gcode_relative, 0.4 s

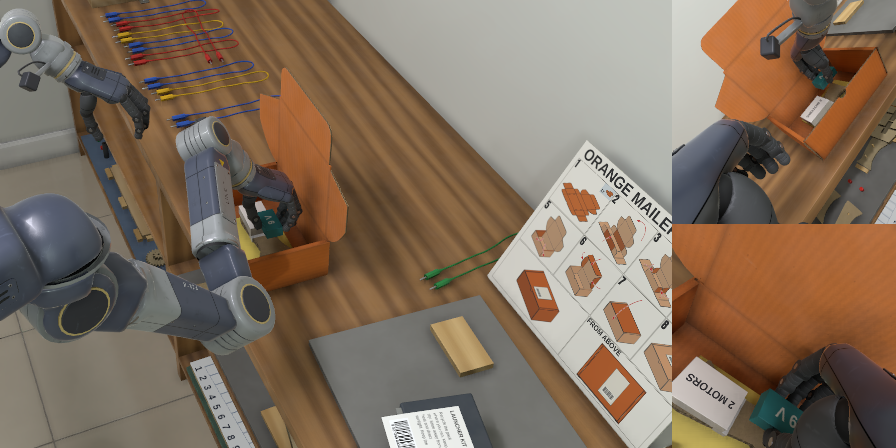R 589 -76 878, 0 -1 -100, 89 -45 0, 25, tips 15 27 124, 21 67 126, 4 67 126, -12 66 122, -27 62 110. L 501 206 981, 9 -11 -99, -62 77 -14, 57, tips 15 -10 124, 21 -83 125, 4 -82 125, -12 -84 122, -27 -85 109. Base. Camera -314 -895 1925, 61 45 -65, 62 -78 4

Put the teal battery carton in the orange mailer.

T1 G91 G1 X0.9 Y1.3 Z-37.0 A0.0 B0.0 C0.0 S9.9
T2 G91 G1 X0.0 Y0.0 Z0.0 A0.0 B0.0 C0.0 S57.4
